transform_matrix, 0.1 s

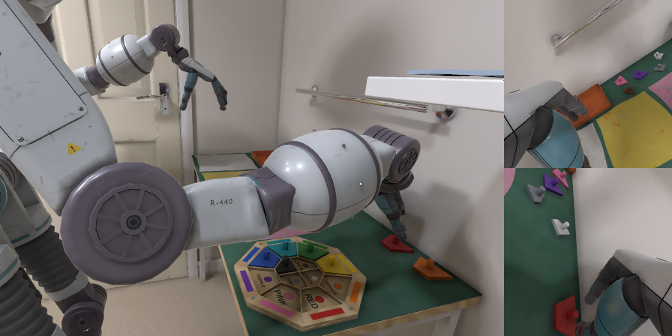R 816 -163 796, 38 -21 -90, 55 83 4, 17, tips 21 32 153, 23 85 155, 9 54 93. L 435 416 1015, 0 0 -100, -100 0 0, 119, tips 21 14 152, 30 -130 154, 6 -130 154. Base. Camera 301 -633 1128, 28 91 -31, 96 -29 3
right matrix: -0.745 0.551 0.377 0.816 0.511 0.834 -0.208 -0.163 -0.429 0.038 -0.903 0.796; gripper: 0.017; thumb: 0.021 0.032 0.153; index: 0.023 0.085 0.155; middle: 0.009 0.054 0.093
left matrix: 0.000 -1.000 0.000 0.435 -1.000 0.000 0.000 0.416 0.000 0.000 -1.000 1.015; gripper: 0.119; thumb: 0.021 0.014 0.152; index: 0.030 -0.130 0.154; middle: 0.006 -0.130 0.154
base: 0.000 0.000 0.000

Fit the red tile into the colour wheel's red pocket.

right matrix: -0.745 0.551 0.377 0.816 0.512 0.834 -0.208 -0.163 -0.429 0.038 -0.903 0.793; thumb: 0.021 0.033 0.153; middle: 0.009 0.054 0.092
